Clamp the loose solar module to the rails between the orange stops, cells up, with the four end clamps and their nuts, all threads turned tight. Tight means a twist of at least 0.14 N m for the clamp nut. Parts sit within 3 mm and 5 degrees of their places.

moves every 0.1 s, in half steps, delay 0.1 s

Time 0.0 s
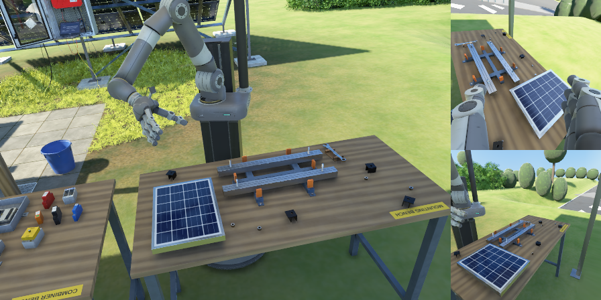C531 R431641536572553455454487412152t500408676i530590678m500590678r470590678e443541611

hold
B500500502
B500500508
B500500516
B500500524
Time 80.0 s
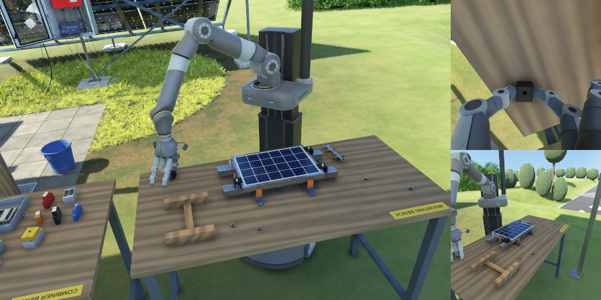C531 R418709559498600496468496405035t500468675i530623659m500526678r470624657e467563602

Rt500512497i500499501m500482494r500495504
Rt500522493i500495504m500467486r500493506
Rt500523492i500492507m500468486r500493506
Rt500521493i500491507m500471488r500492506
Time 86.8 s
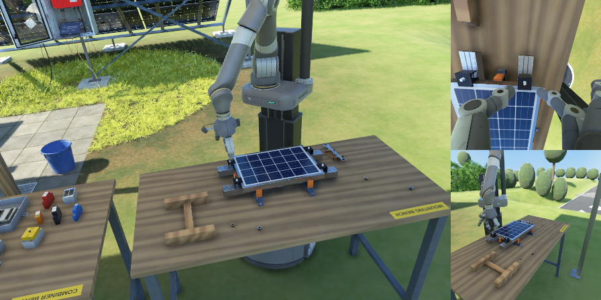C531 R488686556505600504481497598042t500466676i530623658m500532678r470623658e533536584

Rt500491503m500509502
Rt500472506m500527505
Rt500454503m500544503
Rt500450498m500545499
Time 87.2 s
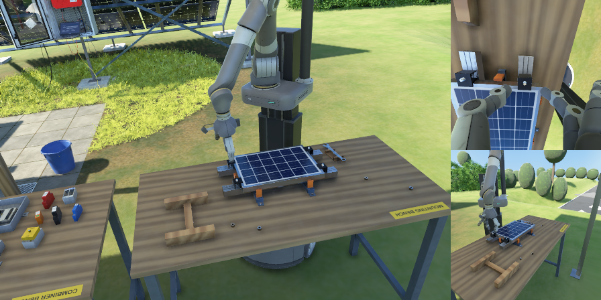C531 R488686556505600504481497598071t500452680i530625657m500547682r470625656e533536584

Rt500465496m500535495
hold
Rt500489496m500509497
hold
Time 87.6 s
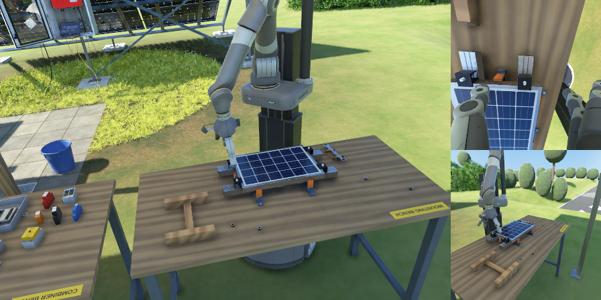C531 R488686556505600504481497598152t500412678i530625657m500588679r470625656e533536584

R500498498t500501498m500497499
R505498485500494500500t500511499m500488500
R509498469498482500500m500488500
R514496447493466504500t500511500m500488500
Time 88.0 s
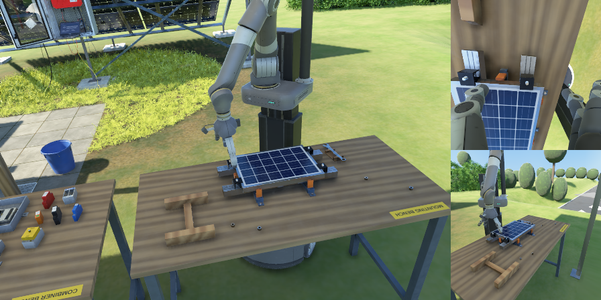C531 R488685553505600504477498597144t500415676i530625657m500582678r470625656e534537584

R519494430487452505500t500508500m500489500
R525492420482438510500t500507500m500489500
R525490412478428513500t500506500m500489500
R527492412477424516500t500506500m500489500
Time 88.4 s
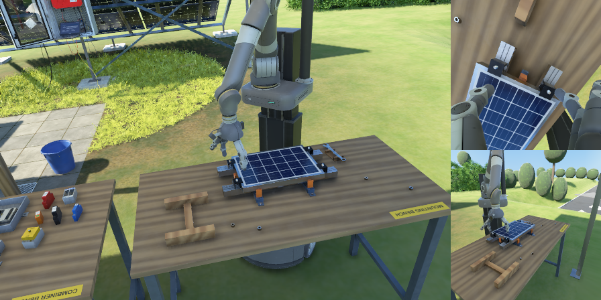C531 R493684535498600492434505575118t500425676i530625657m500567678r470625656e534536585

R525494414477422518500t500507500m500489500
R525496414482420521500t500508499m500488500
R525498414487418522500t500509499m500488500
R527502412494418520500t500509499m500488498
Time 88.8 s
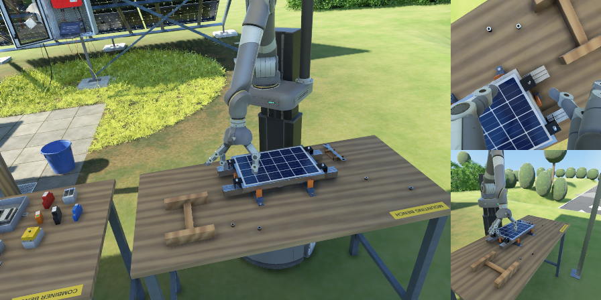C531 R498683518494597478405501530100t500432676i530625657m500555678r470625656e532536585

R524506410502418518500t500509500m500488493
R522512411509418514500t500509500m500488487
R522516411515420513500t500510500m500487484
R522522411519420510500t500510500m500489488
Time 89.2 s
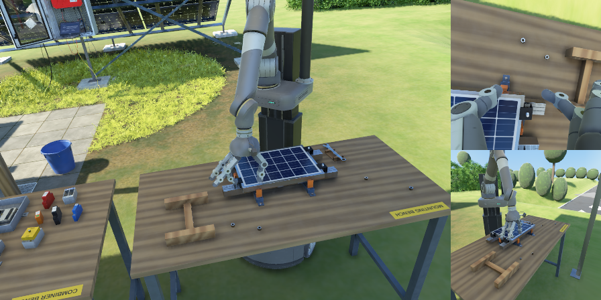C531 R503685498496598479406489468074t500442676i530625657m500539669r470625656e529543577

R524528410522420507500t500509498m500490494
R521538413522426505500t500512490m500490498
R520546417519434502500t500512487m500494500
R518552428513446501500t500512484m500495500
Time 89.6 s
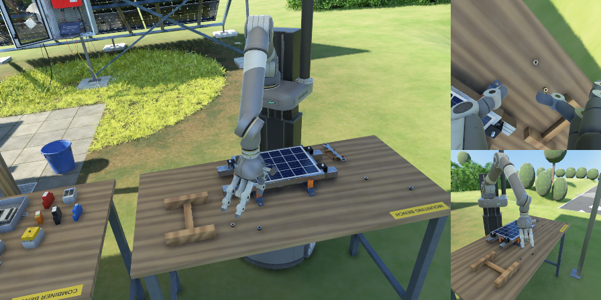C531 R509694477499600497446497416045t500457669i530625657m500526660r470625656e525566558

R515552439506456501500t500511489m500497500
R512544456502470500500t500509494
R508532471500484500500t500507498
R505516486t500506500
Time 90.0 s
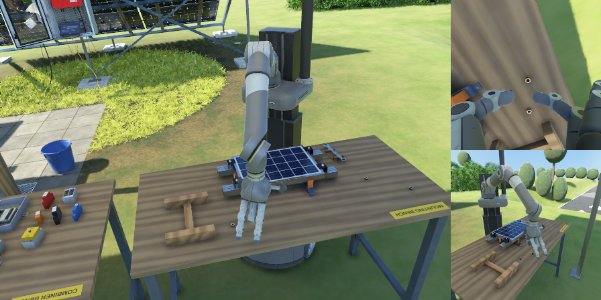C531 R511703467500600501467501406032t500468657i530625657m500523660r470625656e524581551

Rt500505501
R500498500498500499500t500504500m500498499r500499501
Rt500501500m500499500r500500501
Rt500501499m500497499r500499501
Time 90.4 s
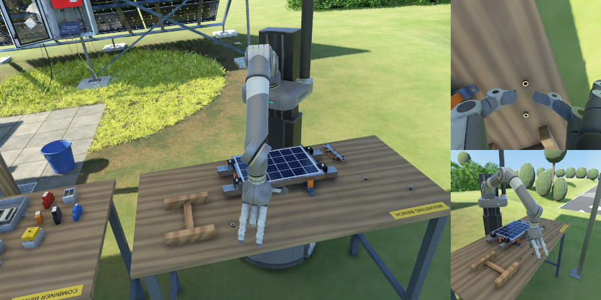C531 R512704466500600500468501405026t500473658i530625657m500522660r470625657e524584550

Rt500501500m500501500r500500501
R500512500m500498499
R500530500t500502501m500501501r500502498
R502542500
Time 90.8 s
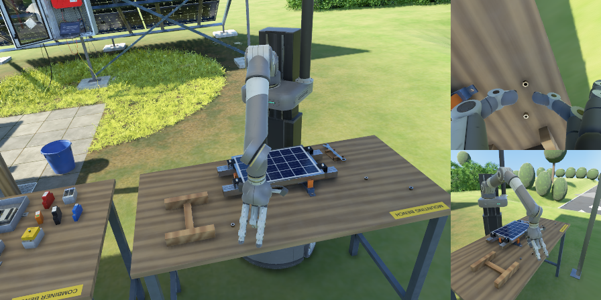C531 R512706466500600500468500405024t500474658i530625657m500521659r470623658e524584549

R502542500t500501500
R500534500498500500500m500501500
R500528500t500503500m500497500
R500522500t500505500m500495500
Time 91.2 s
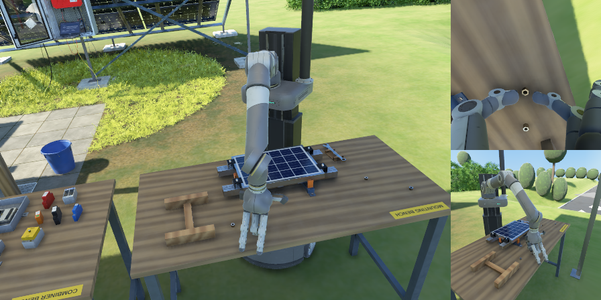C531 R512715466500600500468500405023t500475658i530625657m500522660r470625657e524591548

R500518502
R500510500t500504500m500495500
Rt500504500m500495500
Rm500495500
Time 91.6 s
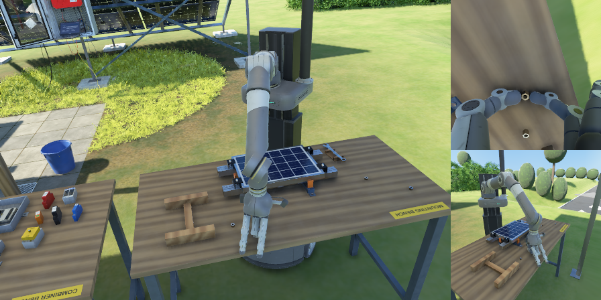C531 R512717466500600500468500405013t500480658i530625657m500516660r470625657e524592547

Rt500504500m500495500
Rt500500499m500498499r500499501
Rt500501498i500498502m500496497r500496503
Rt500503497i500494505m500493495r500493506
R499492502i500491508m500493496r500493506
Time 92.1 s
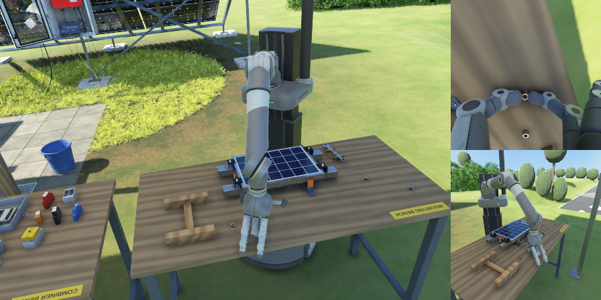C531 R512718466500600500468500405009t500481657i530624658m500514660r470623659e524592547

R499476502500498500500t500504498i500491507m500493497r500492506
R497460507496490501500i500492506r500492506
R494448518492480502500i500492506r500492506
R488444536487472505500t500505498i500492505r500492505
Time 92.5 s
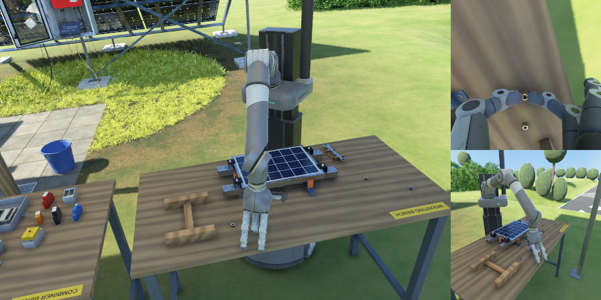C531 R512710468499600497476497403008t500481657i530613667m500513659r470613667e523583550

R483442551483466506500i500492505r500492505
R482442562481462508500i500495503r500492505
R477442575482456510500i500494503m500493497r500492505
R473444588489452513500i500494503r500492504
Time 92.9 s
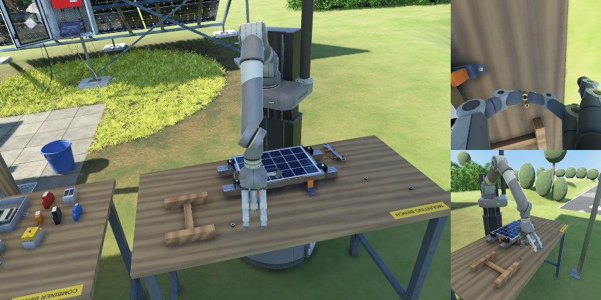C531 R507697481496598481506482402008t500482657i530605672m500513659r470603672e518559563

R467450598501450512500
R466460598514450507500i500495503
R465474596525450502500i500495502r500496501
R464488593531454499500
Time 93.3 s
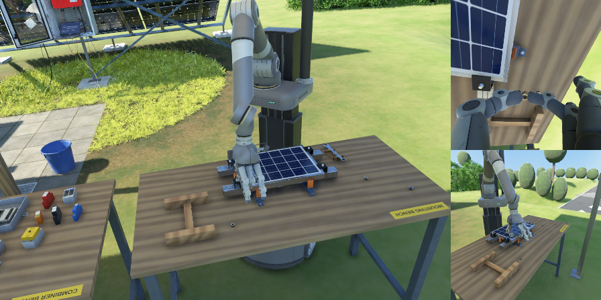C531 R501688500496599483539486409008t500482657i530599675m500513659r470597675e513548575

R469506579526462498500
R478520563520472497500i500498501
R485524542512484497500
R491520523506492499500
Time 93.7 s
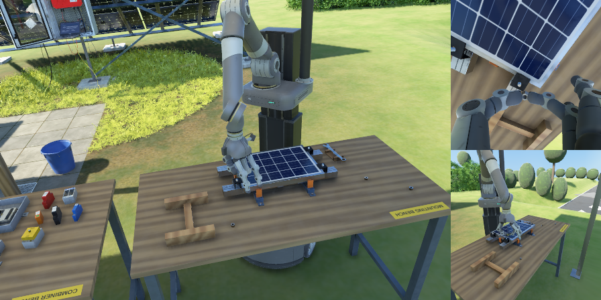C531 R495690516499600499562499422008t500482657i530595676m500513659r470594676e505546581

R496510509
hold
R500500500
hold
R500502500502500501500
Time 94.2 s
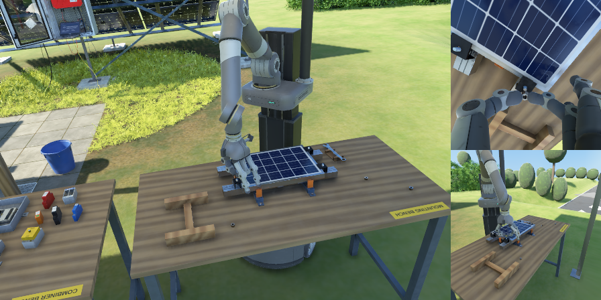C531 R495692518500600500564500423008t500482657i530594677m500513659r470594676e503547581

R502510501507500504500
R502518501508500506500
R502516500505500505500
R500510500
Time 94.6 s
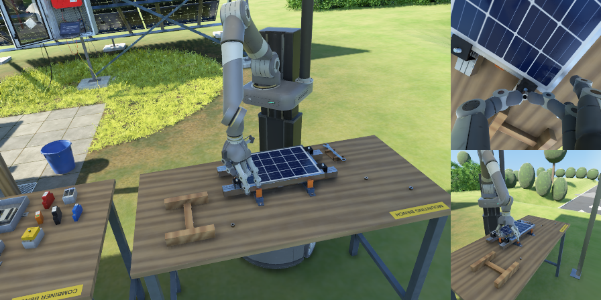C531 R495694518497600504564505423008t500482657i530594677m500513659r470594676e505549578

R499508502
R500508502500504500500
R502504500500518500500
R500502500500542500500
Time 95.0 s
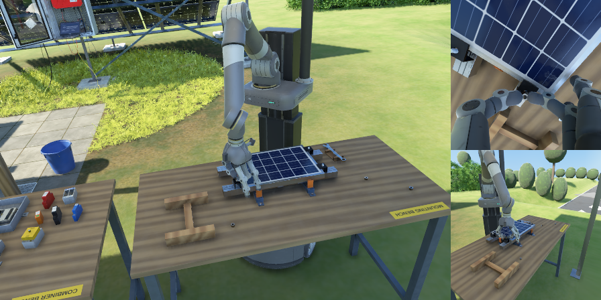C531 R495696518496600505563506422008t500482657i530594677m500513660r470594676e506550576

R500500500500574500500
R500500500500598500500
R500500500500608500500
R498500500500608500500
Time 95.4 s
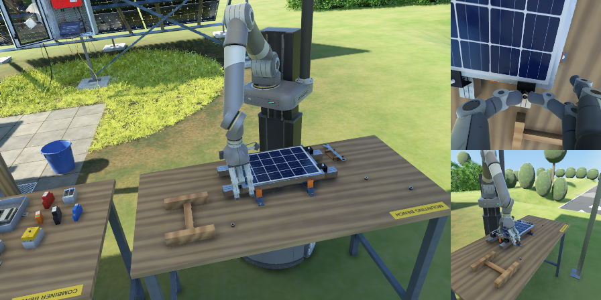C531 R495696518500600506506506400008t500482657i530594677m500513660r470594676e510550574

R498500500500608500500
R498500500500608500500
R498500500500608500500
R499500502498608500500
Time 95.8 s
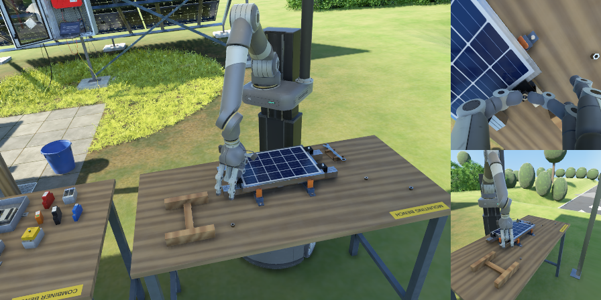C531 R494696518504600505438506422008t500482657i530594677m500513660r470594676e514550572

R499500502498608500500
R500500502500608500500
R500500502500608500500
R500500502500608500500
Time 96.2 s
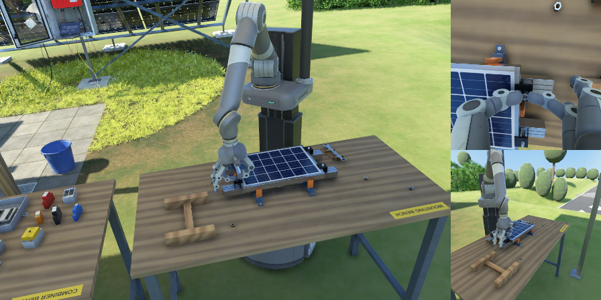C531 R494696518506600500400506504008t500482657i530594677m500513660r470594676e522550571

R500500502500608500500
R500502502500602500500
R500502502500586500500
R500500502500562502500
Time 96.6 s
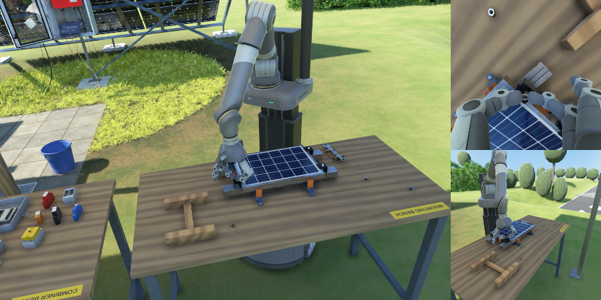C531 R494697518505600495433507574008t500482657i530594677m500513660r470594676e531550569

R500500502500530502500
hold
R500500500500500500500
hold
